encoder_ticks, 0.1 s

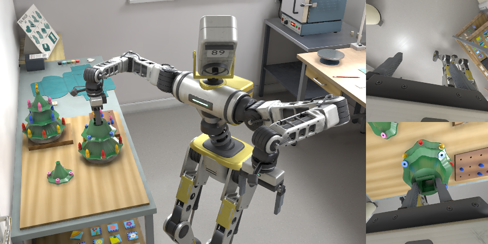R joints 110 104 -99 124 -88 101 52, 276 -435 996, 0 0 -100, -51 -86 0, 40. L joints -3 116 9 102 116 -91 14, 359 435 1105, 0 0 -100, 0 -100 0, 110. Torso joints 418. Base. Camera 1221 917 1942, -64 -58 -51, -67 74 0
3297,3226,917,3456,1042,3193,2636,40,2019,3363,2152,3204,3372,1017,2213,110,418,0,0,2048

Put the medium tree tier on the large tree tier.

3294,3226,915,3456,1041,3189,2636,29,2020,3363,2152,3204,3371,1017,2212,110,418,0,0,2048
